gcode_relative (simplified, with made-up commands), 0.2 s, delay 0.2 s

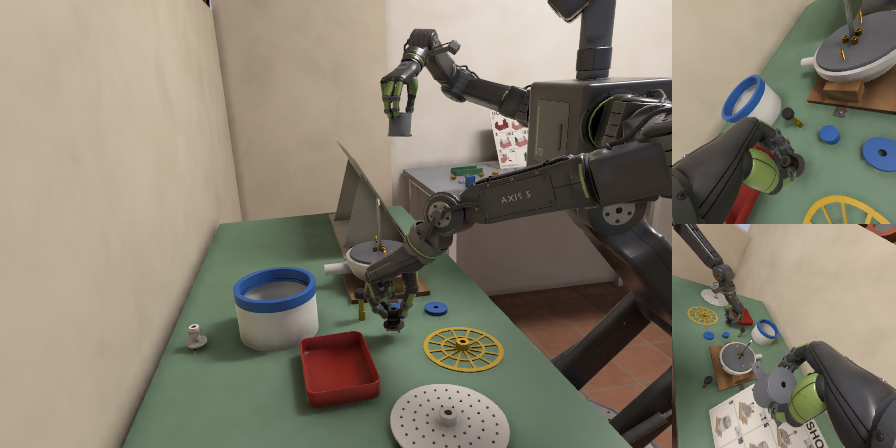R 413 -149 356, 11 15 -98, 63 76 18, 49, tips 14 15 124, 23 78 126, 6 79 126, -10 42 56, -22 42 51. L 484 309 57, 0 0 -100, -90 44 0, 14, tips 15 -31 124, 25 -59 125, 5 -60 125, -10 -42 56, -22 -41 51. Base. Camera 535 1030 457, 5 -95 -31, -100 -3 -7

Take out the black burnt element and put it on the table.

T1 G91 G1 X0.0 Y0.0 Z0.0 A0.0 B0.0 C0.0 S33.8
T2 G91 G1 X-0.1 Y-0.1 Z-3.3 A0.0 B0.0 C0.0 S0.5
T2 M100 (index) -1.0 1.4 -0.9
